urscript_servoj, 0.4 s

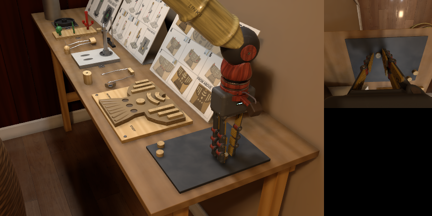R joints 31 27 55 49 0 49 -101, 604 -345 33, -1 1 -100, -93 36 1, 29. Torso joints 260. Camera -22 -696 579, 63 58 -52, 67 -74 0
servoj([0.5442, 0.4780, 0.9674, 0.8493, 0.0075, 0.8540, -1.7546])
rq_move(199)
set_torso([0.260])

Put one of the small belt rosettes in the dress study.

servoj([0.5443, 0.4704, 0.9906, 0.8255, 0.0076, 0.8623, -1.7547])
rq_move(255)
